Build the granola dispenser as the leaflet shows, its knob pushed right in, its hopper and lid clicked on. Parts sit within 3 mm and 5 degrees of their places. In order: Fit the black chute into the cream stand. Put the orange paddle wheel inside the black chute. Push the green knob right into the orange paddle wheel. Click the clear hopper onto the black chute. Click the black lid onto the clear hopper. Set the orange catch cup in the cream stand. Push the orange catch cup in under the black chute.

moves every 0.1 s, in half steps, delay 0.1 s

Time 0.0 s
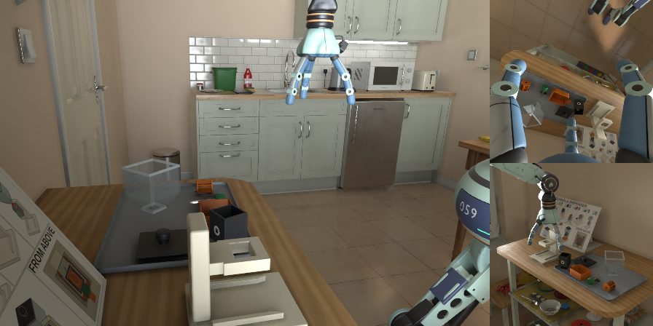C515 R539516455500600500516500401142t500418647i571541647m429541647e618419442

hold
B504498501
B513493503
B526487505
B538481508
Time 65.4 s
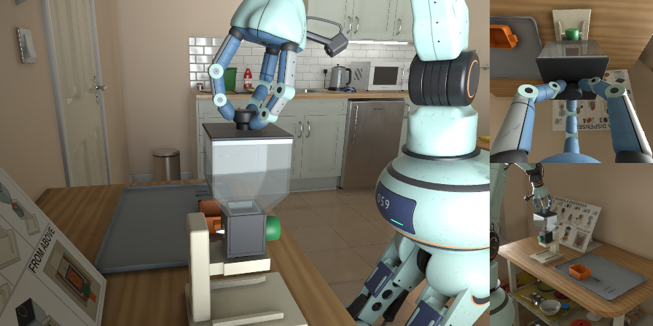C515 R499513360474596494470486406023t500482645i518511645m483510644e573424423

hold
hold
hold
R500504500
R500510500
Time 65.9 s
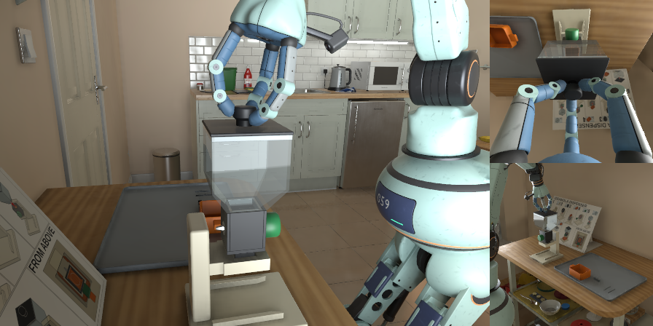C515 R499512360474596494470486406023t500482645i518511645m483510645e573424423

R500510500
R502506500
hold
hold
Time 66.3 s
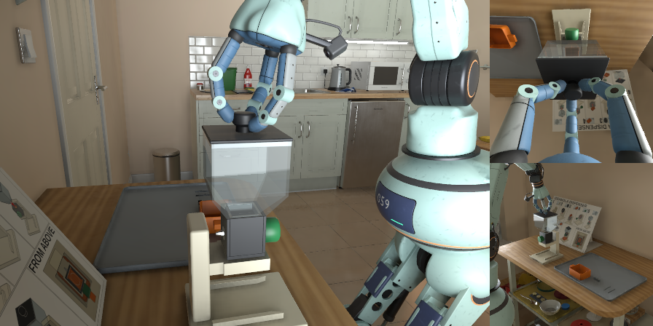C515 R499514360474596494470486406023t500482645i518511645m483510645e572424423

hold
Rt500513494i484490492m516491492
Rt500501500i499500500m501500500
Rt500498500i502501500m498501500
R500500502t500496500i503502500m497502500
Rt500488500i509505500m491505500
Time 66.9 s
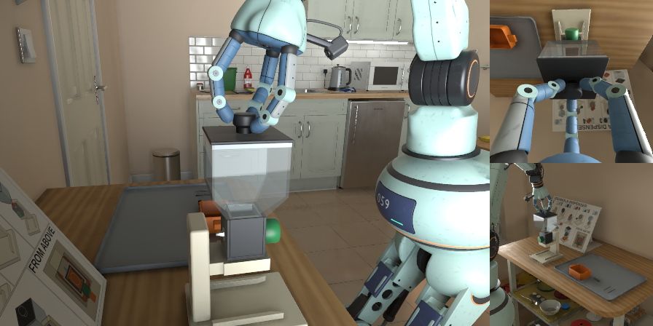C515 R499514360473596494470486406028t500480646i520512646m481512645e573424423

Rt500486500i510506500m488507500
Rt500490500i507503500m492504501
Rm497501501
hold
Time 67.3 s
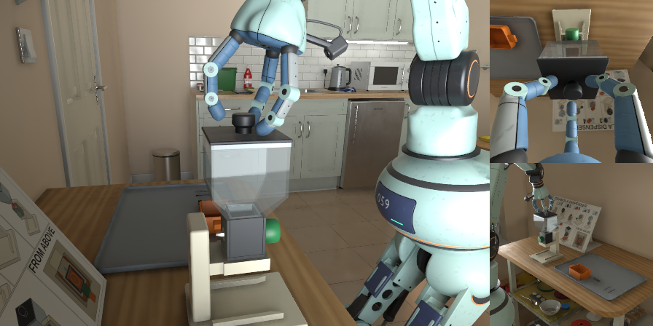C515 R499514360473596494470486406051t500466646i529517646m471517646e573424423

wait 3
R502476502500502500500t500504500i496498500m504498500
R501456512500506500500
R495462546498522496500m504498500
R484480581496538494500t500503500i495497499m505497499
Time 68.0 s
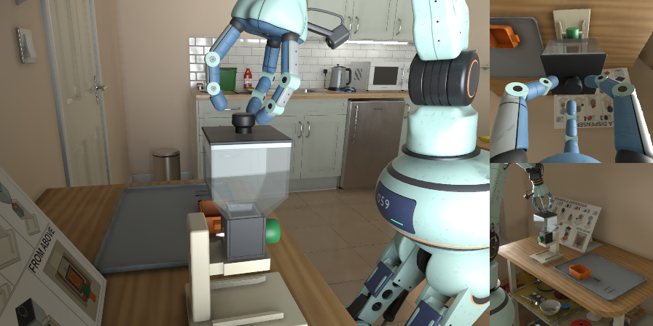C515 R499509361473596495469486406046t500469646i527516646m473515646e574423424

R477496597495546492500t500513496i483490493m518490493
R477506601497550492500t500504499i494497498m506496498
R477518593497550492500t500512496i486492494m514492494
R480534581498550494500t500494503i509505504m490505504
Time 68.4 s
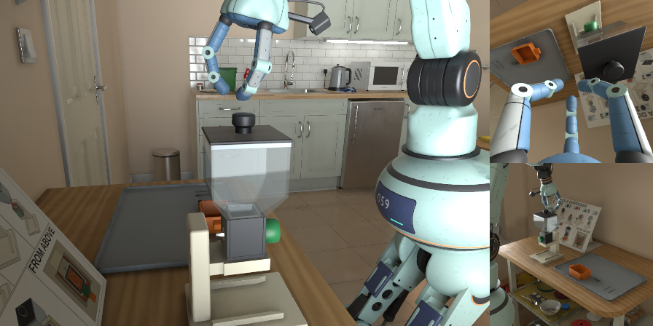C515 R495507381478598499439486422022t500478644i515509642m485509643e575420432

R481554571500552496500m490506504
R484570559500550496500
R486582551500550498500
R485592547502552498500
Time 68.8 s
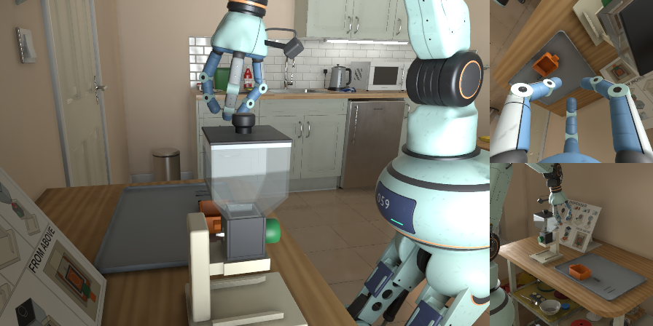C515 R491518396483598505414488450037t500473647i523513646m478513646e571422434

R487594543502550498500
R487596543502550498500
R487596543502550498500
R485594541502548500500
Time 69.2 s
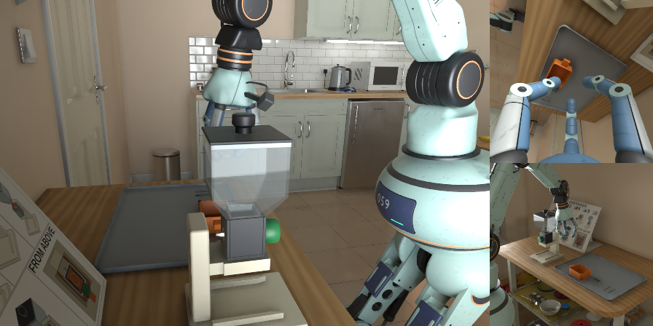C515 R488542408489599513401491491039t500472647i524514646m476514647e557431431

R487592541500548500500
R487590541500548498500
R490572533502538498500
R492552524502528500500
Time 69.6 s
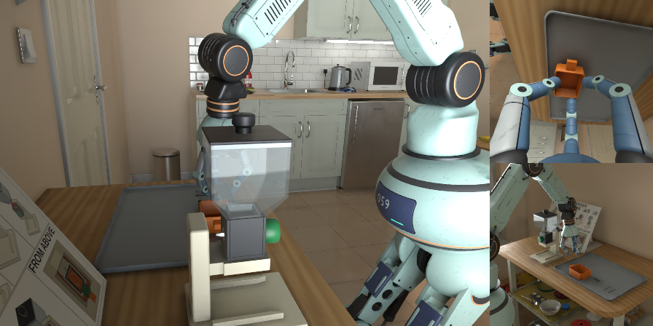C515 R485559416495599516403492523040t500472647i524514646m476514647e548439430

R497528514
R500510504500504500500
hold
hold
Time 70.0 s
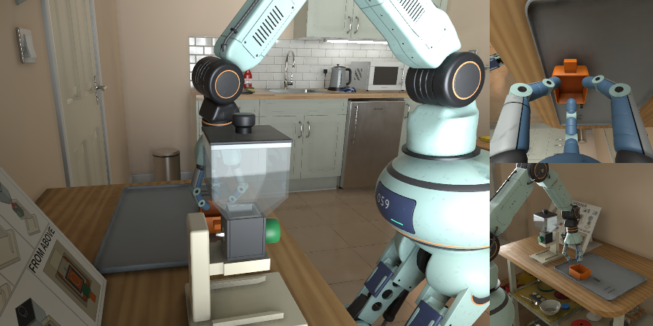C515 R485567419498598518407492535040t500472647i524514646m476514647e544443430

hold
R504516498498500502500
R506532496
R502536496
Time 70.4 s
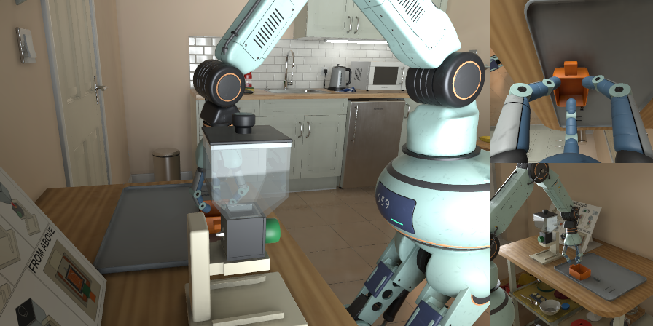C515 R485569419497599517407491536040t500472647i524514646m476514647e543443430

R500532498
R500528500
R500522500
R500516500
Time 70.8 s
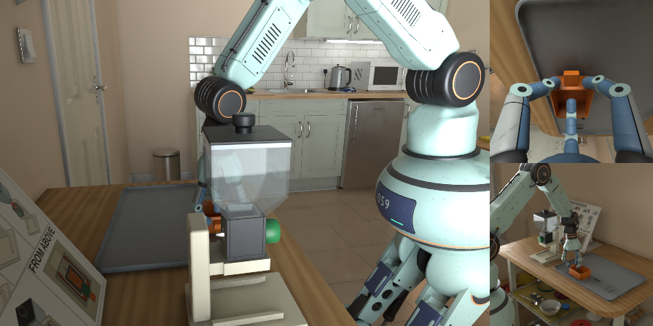C515 R485576419497599517407491536040t500472647i524514646m476514647e540447429

R500512500
hold
hold
hold
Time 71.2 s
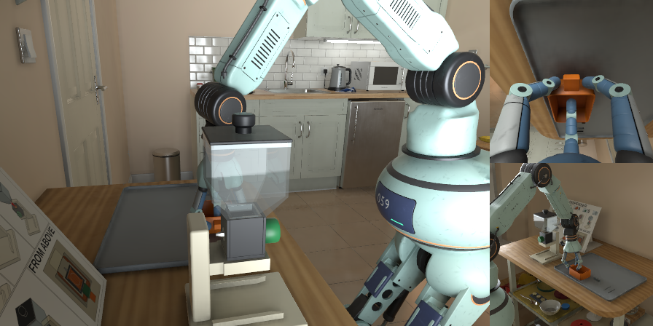C515 R485578419497599517407491536040t500472647i524514646m476514647e539449428

Rt500506500i496498500m504498500
hold
Rt500506500i496498500m504497500
Rt500506500i496498500m504497500
Rt500506500i496498500m504497500
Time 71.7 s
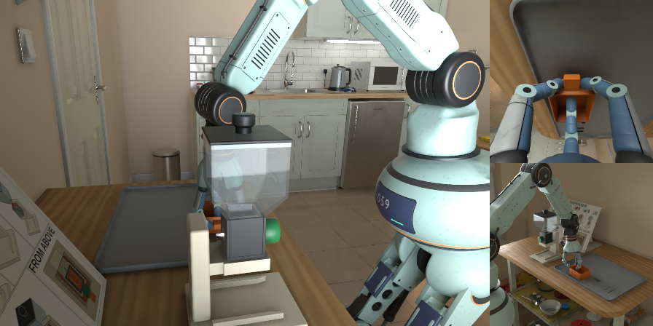C515 R485578419497599517407491536030t500479647i520512646m480511647e539449428

Rt500501500i501500500m504498500
Ri501499500m505498500
Rt500499499m505498500
Rm505497500
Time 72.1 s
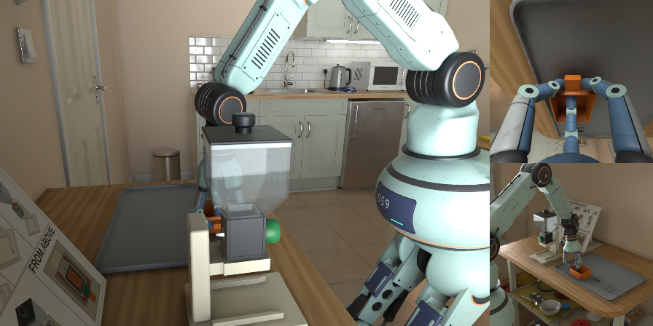C515 R485578419497599517407491536025t500480647i520513647m485509647e539449428

Rm505497500
Rm505497500
Rm505497500
Rm505497500
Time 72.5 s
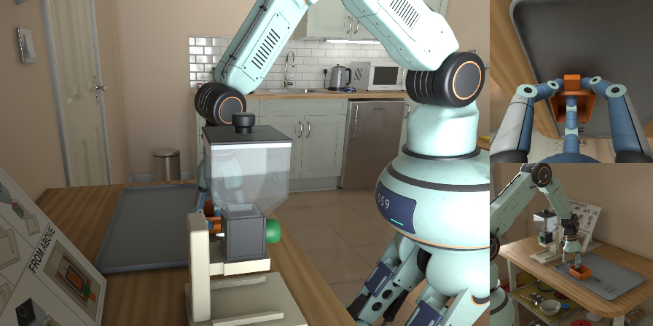C515 R485578419497599517407491536021t500479647i521512647m491505647e539449428

Rm505497500
Rt500508497i490494496m509495494
Rt500516493i480489490m517490487
Ri480489489m516490486
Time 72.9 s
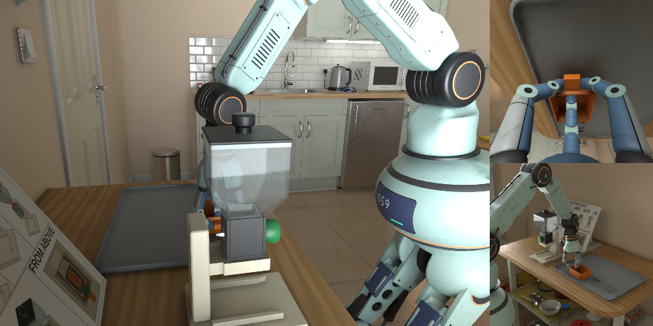C515 R485578419497599517407491536016t500481646i519511646m495503646e539449428

Rt500515493m516491488
Ri482488490m516491488
Ri482488490
Rt500515492m517490487
Rt500516492i481487489
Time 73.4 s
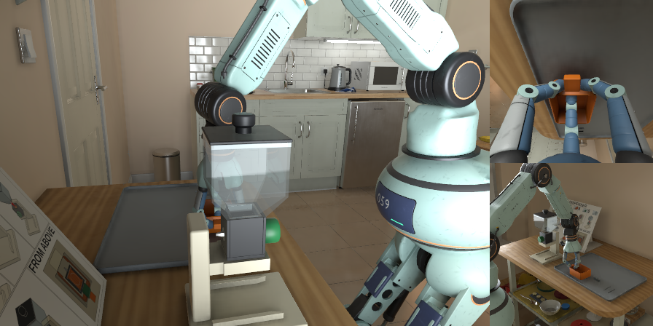C515 R485578419497599517407491536014t500482646i518511646m495503645e539449428

hold
R500486500t500516492i480486488m518489486
R502462500500498500500t500517491i479486487m519489485
R519452489500486500500
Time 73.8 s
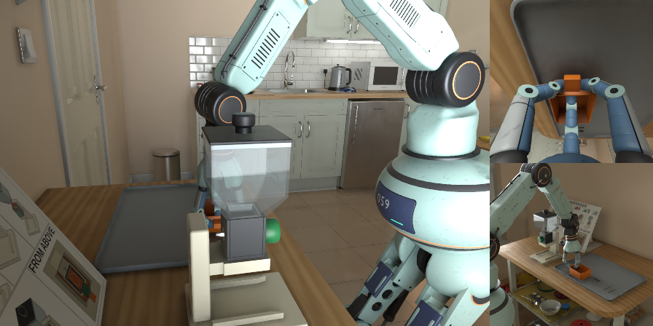C515 R485576419497599516407491535014t500482646i518511646m496503645e541446429

R546458469500466500500t500518491i478485487
R569470455498450498500t500520490i476484485m521487482
R580486450498444498500
R580496450498442498500
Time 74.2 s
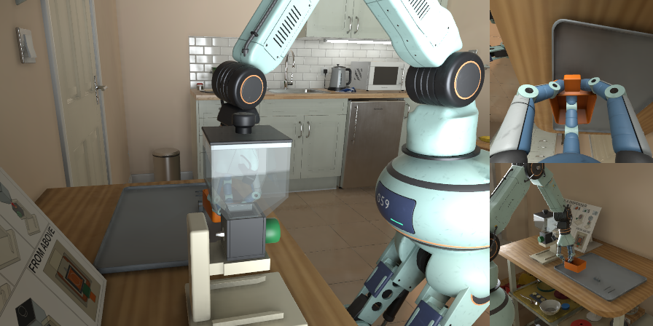C515 R496568412493599514401492508013t500482646i518511646m496503645e551437427

R580500450498440498500i476484484
R582500450496440496500
R580498448496442496500
R578500445498442498500
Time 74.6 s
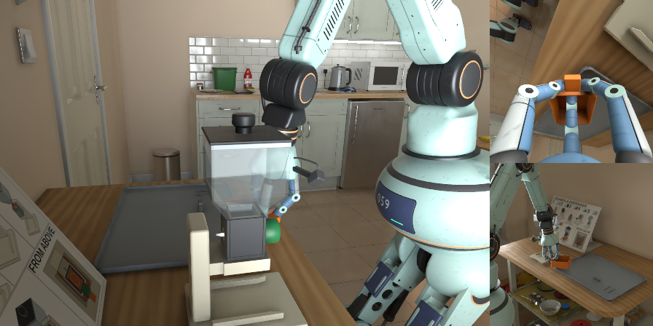C515 R512567402489599509405493469013t500482646i518511646m496503645e558433424

R574502443498440498500
R563504436498442498500
R549506427498440500500
R538508420500442502500
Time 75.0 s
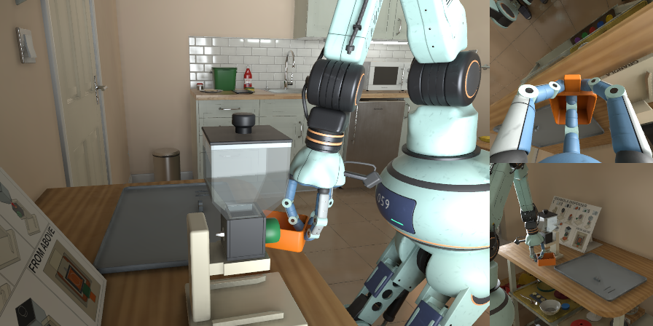C515 R529568387487599502432493427013t500482646i518511646m496503645e566430417

R526510414500444504500
R513516423500450504500
R498522446498466502500
R490518471498484500500
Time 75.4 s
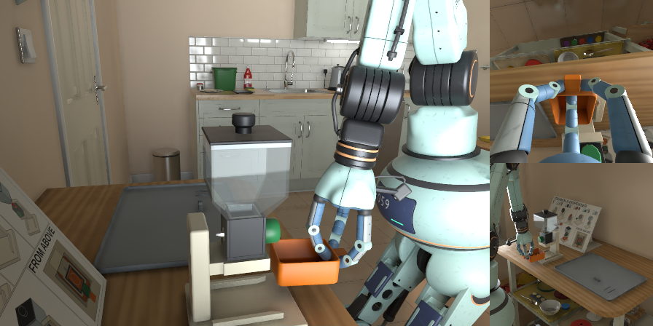C515 R533571370485599497466492406013t500482646i518511646m496503645e567435409

R493508487500494500500t500520489i477483484m520488483
hold
hold
hold
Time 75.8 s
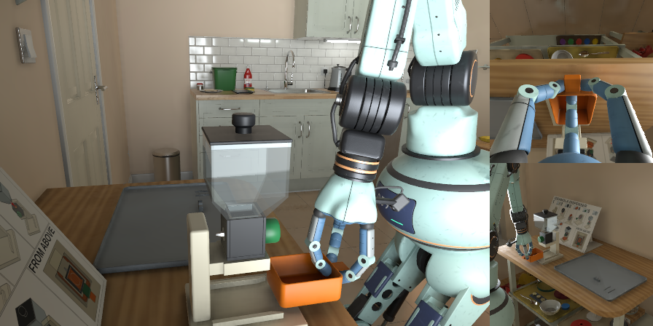C515 R532573367485599496470492405013t500482646i518511646m496503645e566436407

hold
R496506504500502502500
R494512506
R488512501502502500500
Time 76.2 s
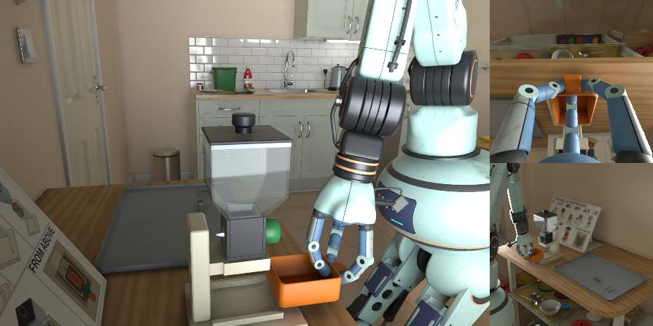C515 R532574368484599496469491405013t500482646i518511646m496503645e565437407

R482506497
R476500496
R474500496
R476502494
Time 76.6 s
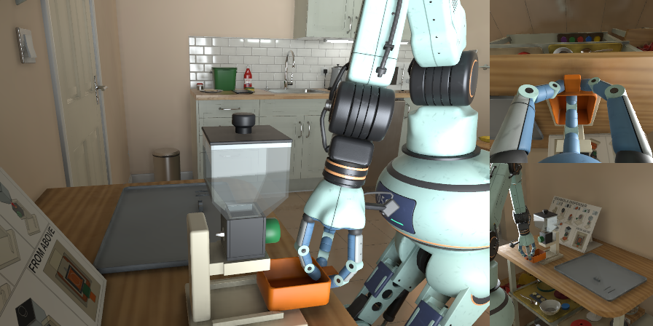C515 R527575367485599497469492405013t500482646i518511646m496503645e563439407

R480502495
R488502497i477482484m519488484
R494502500
hold
